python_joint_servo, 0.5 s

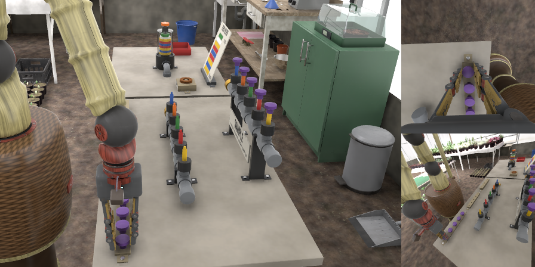R joints 41 11 41 100 0 28 -138, 392 -317 39, 0 0 -100, -99 -11 0, 31. Torso joints 249. Camera 505 -1079 697, 6 89 -46, 100 -5 4
arm.servo_j([0.723, 0.199, 0.714, 1.738, 0.005, 0.491, -2.406])
arm.gripper.move(0.031)
torso.move(0.249)

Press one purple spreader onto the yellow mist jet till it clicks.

arm.servo_j([0.722, 0.193, 0.712, 1.742, 0.005, 0.494, -2.405])
arm.gripper.move(0.021)
